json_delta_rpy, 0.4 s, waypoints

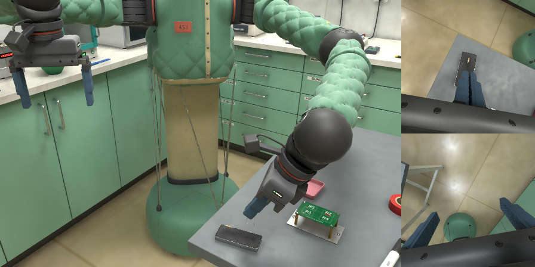R 853 -331 267, 0 0 -100, 0 -100 0, 110. L 1001 32 83, -24 -44 -87, -88 48 0, 2. Camera 1519 -115 518, -89 9 -45, 10 99 -1

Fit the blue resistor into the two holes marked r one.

{"right": {"position": {"x": -0.4, "y": 0.1, "z": 0.5}, "rotation": {"roll": 0.0, "pitch": -0.1, "yaw": 0.0}}, "left": {"position": {"x": -25.0, "y": 93.0, "z": 5.8}, "rotation": {"roll": 0.1, "pitch": 1.5, "yaw": -8.2}, "grip": 0.03}}
